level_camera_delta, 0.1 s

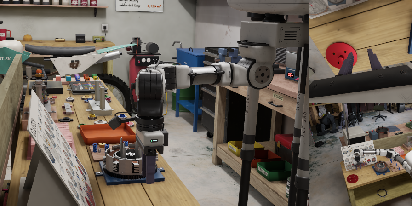R -6 408 1022, 0 100 0, -22 -1 98, 38. Base. Camera 511, 1 22 98, 100 -2 0

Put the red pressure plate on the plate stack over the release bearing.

R533514458499500500500 B500500500
